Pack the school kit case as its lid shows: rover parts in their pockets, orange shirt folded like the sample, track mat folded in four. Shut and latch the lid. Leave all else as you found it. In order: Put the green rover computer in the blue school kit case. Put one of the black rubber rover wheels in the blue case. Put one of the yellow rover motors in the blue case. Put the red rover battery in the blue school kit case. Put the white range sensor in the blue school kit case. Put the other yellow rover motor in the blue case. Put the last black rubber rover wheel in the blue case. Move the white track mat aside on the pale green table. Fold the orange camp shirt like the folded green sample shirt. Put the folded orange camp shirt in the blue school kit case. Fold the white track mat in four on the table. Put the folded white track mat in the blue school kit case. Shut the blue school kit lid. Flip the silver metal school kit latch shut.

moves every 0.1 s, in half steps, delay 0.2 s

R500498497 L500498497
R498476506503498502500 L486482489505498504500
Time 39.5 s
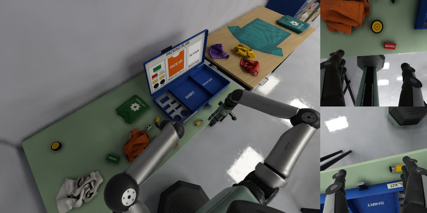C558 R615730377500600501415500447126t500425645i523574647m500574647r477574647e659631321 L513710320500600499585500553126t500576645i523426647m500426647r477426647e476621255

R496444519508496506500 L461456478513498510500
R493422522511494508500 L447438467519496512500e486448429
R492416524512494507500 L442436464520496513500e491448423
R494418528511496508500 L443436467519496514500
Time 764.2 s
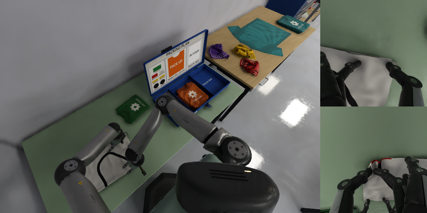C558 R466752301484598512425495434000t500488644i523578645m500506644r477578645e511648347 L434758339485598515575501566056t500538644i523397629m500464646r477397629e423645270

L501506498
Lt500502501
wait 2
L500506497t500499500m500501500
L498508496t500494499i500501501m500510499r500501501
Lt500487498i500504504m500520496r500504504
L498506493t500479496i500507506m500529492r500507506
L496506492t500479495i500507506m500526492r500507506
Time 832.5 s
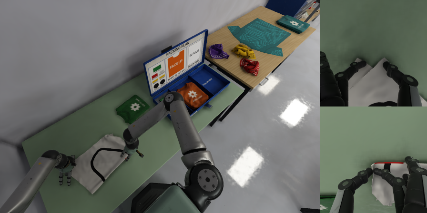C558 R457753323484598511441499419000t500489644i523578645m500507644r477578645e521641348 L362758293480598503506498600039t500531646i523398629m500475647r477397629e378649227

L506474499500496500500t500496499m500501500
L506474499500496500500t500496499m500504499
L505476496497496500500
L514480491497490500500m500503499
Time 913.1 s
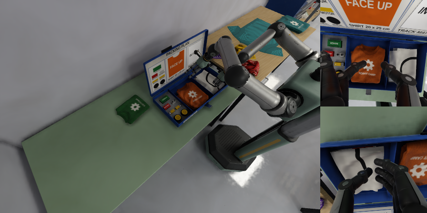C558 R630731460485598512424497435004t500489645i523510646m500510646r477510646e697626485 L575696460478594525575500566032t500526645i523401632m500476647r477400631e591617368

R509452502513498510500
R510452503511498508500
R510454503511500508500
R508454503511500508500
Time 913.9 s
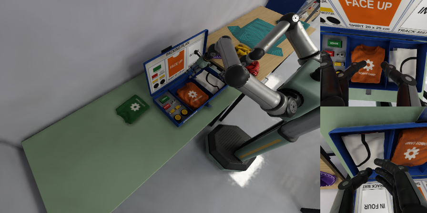C558 R632711462473592530425500434004t500489645i523510646m500510646r477510646e703611480 L575696460478594525575500566032t500526645i523401632m500476647r477400631e591617368

hold
hold
R492520507495500496500
R481542516491500496500
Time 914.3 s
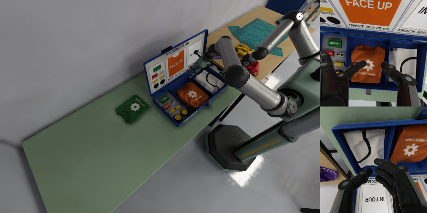C558 R632708462472591531425500434004t500489645i523510646m500510646r477510646e704611480 L575696460478594525575500566032t500526645i523401632m500476647r477400631e591617368

R476550519489500494500
R477548520488502493500
R478546519488502493500
R477546520489500494500e481538506
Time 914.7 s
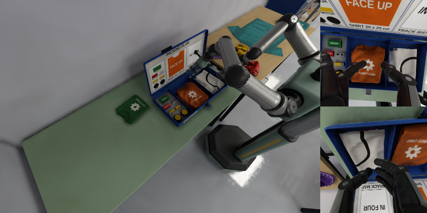C558 R628717465477594525425499434004t500488645i523510646m500510646r477510646e700619483 L575696460478594525575500566032t500526645i523401632m500476647r477400631e591617368

R477548517489500494500
R477548517489500494500
R476548519488500493500
R477544520488502493500
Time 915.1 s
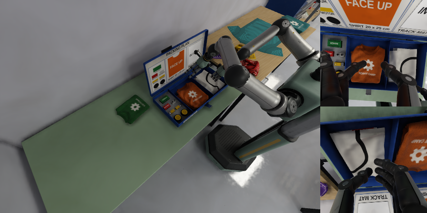C558 R622728469482597517424497435004t500488645i523510646m500510646r477510646e696628484 L575696460478594525575500566032t500526645i523401632m500476647r477400631e591617368

R482538517492500494500
R486532515494500495500
R486528512494500495500
R489528512495500496500
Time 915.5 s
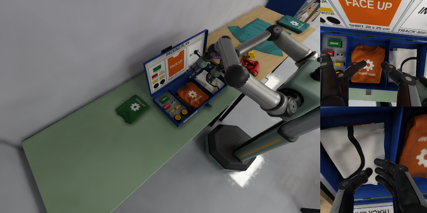C558 R617738474488599509424497435004t500488645i523510646m500510646r477510646e692636483 L575696460478594525575500566032t500526645i523401632m500476647r477400631e591617368

R489528512495500496500
R486528512494500495500
R486528512494500495500
R488526513495500496500
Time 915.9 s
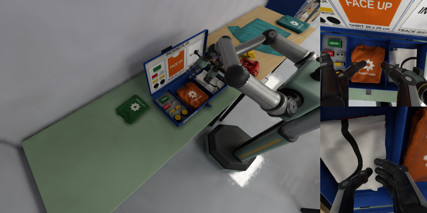C558 R614745476491600505424496435004t500488645i523510646m500510646r477510646e688643481 L575696460478594525575500566032t500526645i523401632m500476647r477400631e591617368

R493520510
R496512505e492528494
R500508503e495522496
R502508504
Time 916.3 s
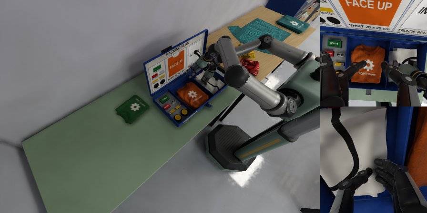C558 R611750479494600502424497435004t500488645i523510646m500510646r477510646e685649478 L575696460478594525575500566032t500526645i523401632m500476647r477400631e591617368

R500508503
R500508503
R502504501
R502500501
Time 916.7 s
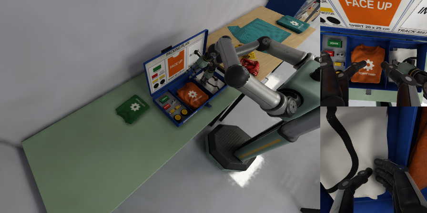C558 R610753479494600502424496435004t500489645i523510646m500510646r477510646e684651478 L575696460478594525575500566032t500526645i523401632m500476647r477400631e591617368

hold
Rr500500501
hold
Rt500500501
R502500504
R500500507
R500500507
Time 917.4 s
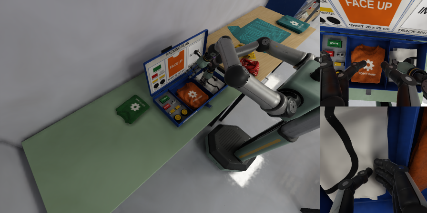C558 R610753480494600502424496435004t500489645i523510646m500510646r477510647e684651477 L575696460478594525575500566032t500526645i523401632m500476647r477400631e591617368

R498498506t500499500
R497498508
R500498507
R498498509e494518491
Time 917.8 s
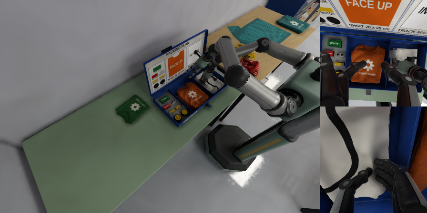C558 R609753482494600502424496435005t500488645i523510646m500510646r477510647e683652476 L575696460478594525575500566032t500526645i523401632m500476647r477400631e591617368

R498498509e496522489
R500500507
R500500507
R497498508
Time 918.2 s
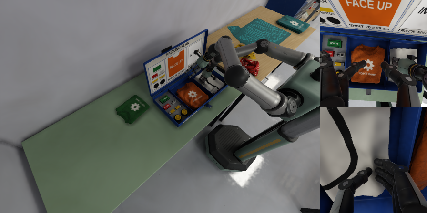C558 R608753484494600502424496435005t500488645i523510646m500510646r477510647e683655476 L575696460478594525575500566032t500526645i523401632m500476647r477400631e591617368

R497498508
R500498507m500499500
R500498507
hold
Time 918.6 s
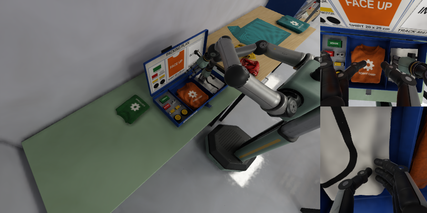C558 R607753485494600502424497435005t500488645i523510646m500510646r477510647e682656474 L575696460478594525575500566032t500526645i523401632m500476647r477400631e591617368

hold
R504498501500500500500
hold
Rm500501500
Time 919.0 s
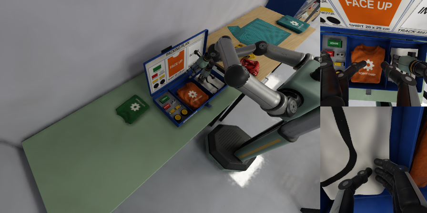C558 R606753486494600502424496435004t500488645i523510646m500510646r477510647e681656473 L575696460478594525575500566032t500526645i523401632m500476647r477400631e591617368

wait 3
R506498499
hold
hold
R506482499 L500488503503502502500t500502500m500498500
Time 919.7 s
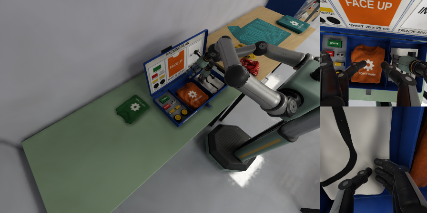C558 R606753486494600502424497435005t500488645i523510646m500510646r477510647e681656473 L575696460478594525575500566032t500526645i523401632m500476647r477400631e591617368

R507466498502500504500 L496478505506502505500t500504500m500496500
R508460499 L496474505508500506500
R510462497503500502500 L496476505505500506500
R507460498503500502500 L495476504505500506500
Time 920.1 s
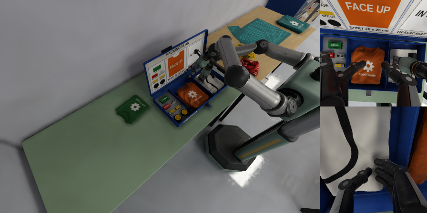C558 R607749486492600503424496435005t500488645i523510646m500510646r477510647e684651477 L574693461476593528576499565037t500528645i523401632m500473647r477400631e591616366

R510460497503500502500 L494474505507500508500t500501500m500499500
R524456491506500505500 L492468507508500509500t500505500m500495500
R540452483510498507500 L491462508511500508500t500508500m500492500
R549448479510498507500e540448533 L493458510513500510500t500509500m500491500
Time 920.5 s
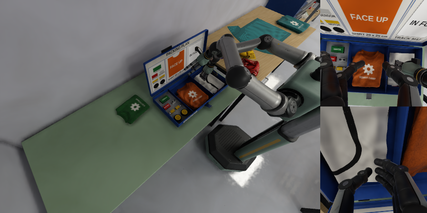C558 R608740485490599506424496435005t500488645i523510646m500510646r477510647e688644481 L572688462471590533576500565040t500530645i523401632m500472647r477400631e592615364

R550448477511500506500 L491458508512500511500m500494500
R547450478511500506500 L488458509512500511500
R546450479511500506500 L488458509512500511500
R546450479510500507500 L490460510510500510500
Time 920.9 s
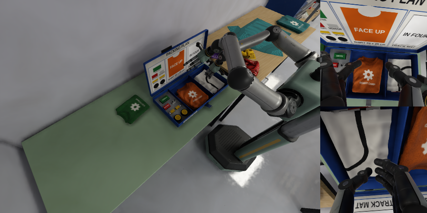C558 R618729481485598514424498435005t500488645i523510646m500510646r477510647e698633488 L569679464465584541576500565057t500538645i523401632m500463647r477400631e592614360

R547448481510500507500 L490458510512500511500e505490494
R547448481511498506500e529454502 L490458510512500511500e506490492
R547452478511498506500e525440487 L491460508513500510500t500502500m500498500
R549462472508500506500e524448488 L488466509511498508500t500505500m500495500
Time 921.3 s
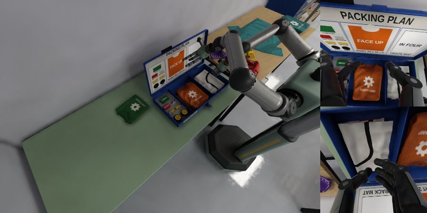C558 R627718477479595522425499434005t500488645i523510646m500510646r477510647e705623491 L565670467459578547576500565059t500539645i523401632m500463647r477399631e593612358

R550476470 L488474509507500508500t500507500m500494500
R550482470502500501500 L488478513507500508500m500495500
R550480470502500501500e518468489 L489480514508500506500
R551480469503500502500e520454477 L489480512508500506500
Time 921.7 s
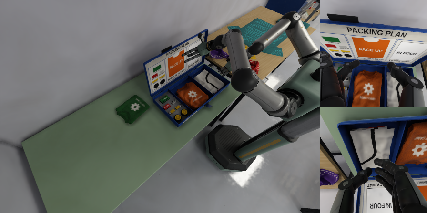C558 R638711470476593526425499434005t500488645i523510646m500510646r477510647e711615490 L562663469454572553576500565068t500544645i523401632m500458647r477399631e593611357

R554480465e519462482 L490476507508500509500
R553480467502500501500 L490476507508500509500
R551480469503500502500 L489478512508500506500
R550480470 L489480514508500506500
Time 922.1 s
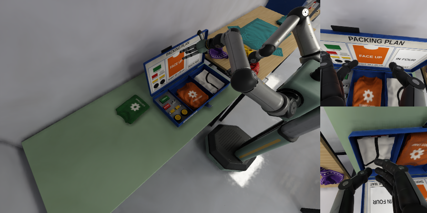C558 R649707463474592528425500434005t500488645i523510646m500510646r477510647e716606486 L559659472450566557576500566072t500546645i523401632m500456647r477399631e593611356

R551480469502500501500e515474484 L489478512507500508500
R553480467503502502500e521456469 L488478509507500508500
R549482469e522456464 L491478508508500506500
R530488480 L495486504505500504500
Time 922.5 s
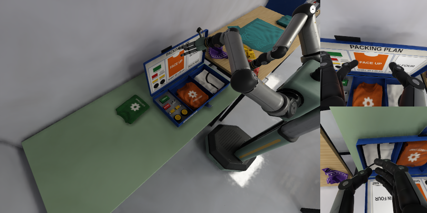C558 R659703456473591530425500434005t500488645i523510646m500510646r477510647e719599481 L555655475448560560576500566072t500546645i523401632m500456647r477399631e593612356

R511496496500500500500
hold
R502500501 L503500502
hold
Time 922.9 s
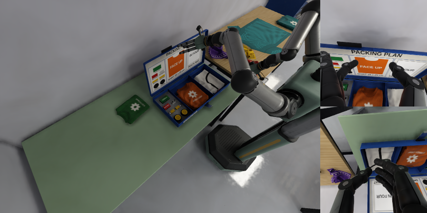C558 R664701453472591532425500434005t500488645i523510646m500510646r477510647e721596479 L554652476446557562576500566072t500546645i523401632m500456647r477399631e593612356

hold
R502498497 L505494496
R502498497 L507496498
hold
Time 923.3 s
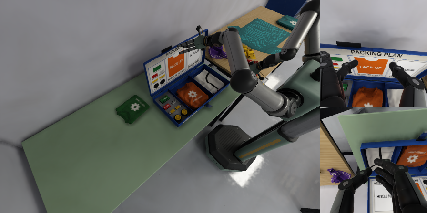C558 R664701453472591532425500434005t500488645i523510646m500510646r477510647e721596479 L554652476446557562576500566072t500546645i523401632m500456647r477399631e593612356

hold
hold
R503498500 Lt500502500i500497497m500498500r500498498
Lt500509502i500504503m500491502r500505504
Lt500516503i500514510m500483502r500516511
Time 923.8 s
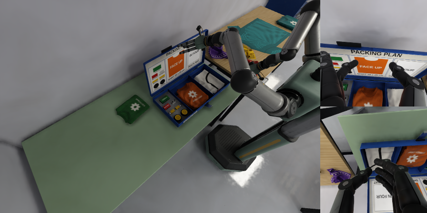C558 R664701452472591531425500434005t500488645i523510646m500510646r477510647e721596479 L554652476446557562576500566073t500546645i523401632m500456647r477399631e593612356

Lt500524501i500521512m500475500r500522513
Lt500522498i500516508m500483499r500517509
Lt500514498i500508503m500488498r500508503
Lt500507498i500501499r500501499
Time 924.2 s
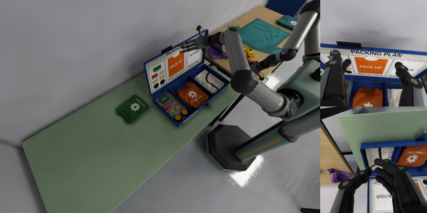C558 R664701452472591531425500434005t500488645i523510646m500510646r477510647e721596479 L554652476446557562576500566119t500569647i523424647m500432648r477424647e593612356

Li500498498r500498498
Li500498497r500498497
Li500498498r500496497
R503500500 Li500496497r500496497
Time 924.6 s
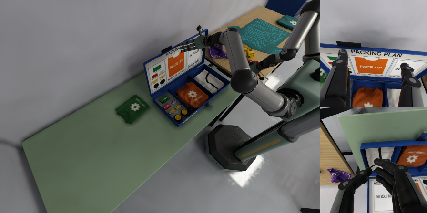C558 R664701452472591531425500434005t500488645i523510646m500510646r477510647e721596479 L554652475446557562576500566126t500575645i523429650m500427647r477429650e593612356

Re493498502 Li500497498r500497498e498494503
Re488494503 Le496490502
Re485492504 Li500499499e495490504
Re485492504 Le495490504
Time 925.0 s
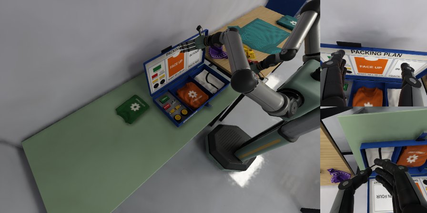C558 R664701452472591531425500434005t500488645i523510646m500510646r477510647e721595479 L554652476446557562576500566126t500575645i523427647m500427647r477426647e593611356

Re482490504 L503500500e495486504
Re479488504 Le493484502
Re478488503 Le492482504
Re475488503 Le492480504
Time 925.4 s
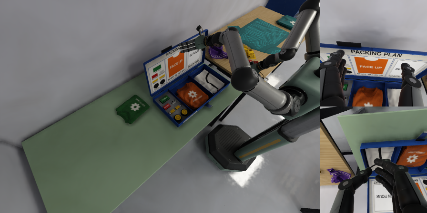C558 R664701453472591531425500434005t500488645i523510646m500510646r477510647e716592479 L554652475446557562576500566126t500576645i523426647m500427647r477426647e591607356

Re472488504 Le491478506
Re470486503 Le491478506
Re470486503 Le491476506
R504500498e472488501 Le491476506
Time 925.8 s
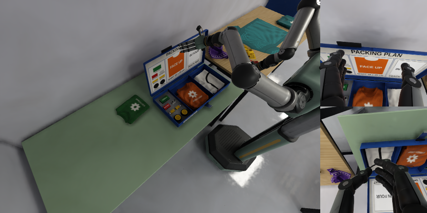C558 R664701453472591532425500434005t500488645i523510646m500510646r477510647e710589479 L554652475446557562575500566126t500576645i523426647m500427647r477426647e590602356

Re473488502 Le492476507
Re475490503 Le492478507
Re475490503 Le492478507
Re476492502 Le492478507
